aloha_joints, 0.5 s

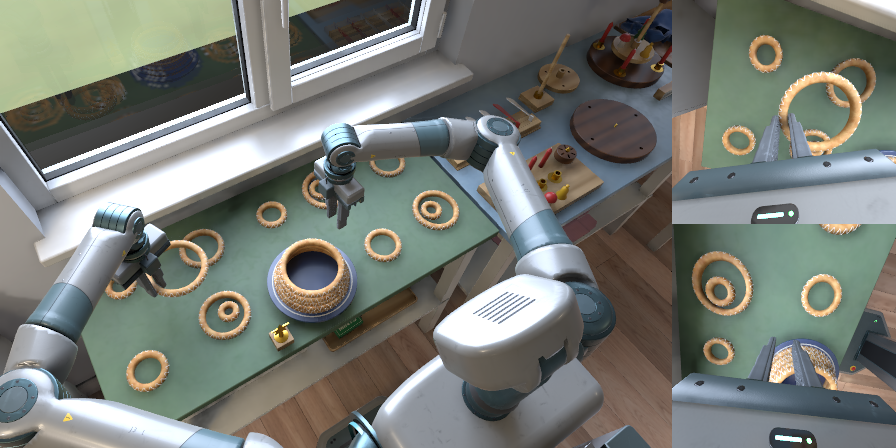R joints 84 30 -81 103 -93 97 -22, 589 -115 121, -2 0 -100, -100 -8 2, 30. L joints 95 49 -98 93 -88 85 -111, 647 332 106, 0 0 -100, 42 -91 0, 17. Torso joints 609. Base. Camera 31 286 1131, 45 -32 -83, -53 -85 4
[1.653, 0.849, -1.718, 1.623, -1.531, 1.480, -1.936, 0.13, 1.470, 0.522, -1.409, 1.794, -1.615, 1.699, -0.388, 0.24, 0.609, 0.000, 0.000, 0.000]

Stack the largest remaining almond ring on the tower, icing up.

[1.718, 0.744, -1.705, 1.901, -1.478, 1.503, -1.557, 0.11, 1.421, 0.550, -1.439, 1.466, -1.707, 1.607, -0.748, 0.24, 0.608, 0.000, 0.000, 0.000]
